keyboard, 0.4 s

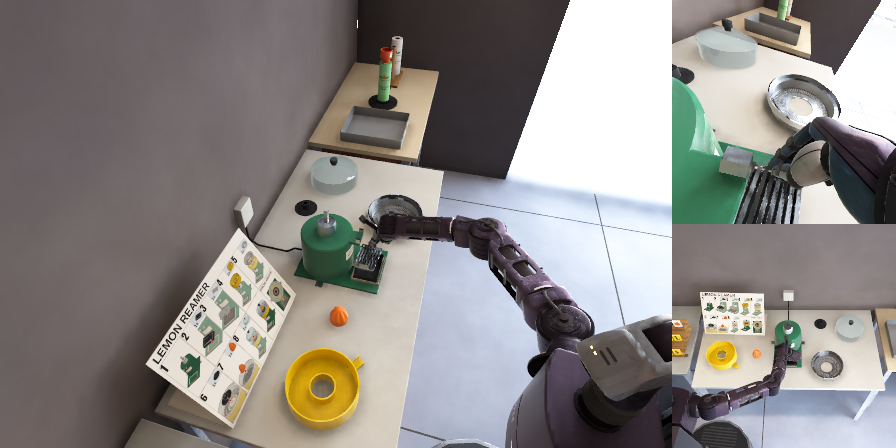R 106 1003 889, -41 91 3, 49 19 85, 0, tips 12 34 104, 20 42 105, 5 45 105, -8 36 47, -18 35 42. Base. Camera 1823, -1 72 70, 100 2 0

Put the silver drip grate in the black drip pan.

> f6
